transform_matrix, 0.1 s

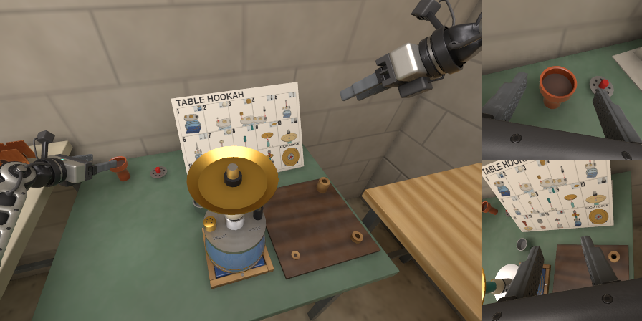R 538 -236 358, 49 50 -71, 49 -84 -25, 46. L 599 426 112, 82 -26 -51, -31 -95 0, 80. Base. Head 0 43. Camera 123 0 560, 73 0 -68, 0 -100 0
right matrix: 0.719 0.491 0.492 0.538 0.230 -0.836 0.498 -0.236 0.655 -0.245 -0.714 0.358; gripper: 0.046
left matrix: 0.484 -0.306 0.820 0.599 -0.158 -0.952 -0.262 0.426 0.860 -0.003 -0.509 0.112; gripper: 0.080
base: 0.000 0.000 0.000
head: -0.001 0.752

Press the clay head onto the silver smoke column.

right matrix: 0.542 0.637 0.548 0.559 0.344 -0.763 0.547 -0.270 0.767 -0.108 -0.633 0.364
left matrix: 0.487 -0.239 0.840 0.616 -0.124 -0.971 -0.204 0.426 0.865 -0.005 -0.502 0.095
head: -0.003 0.751
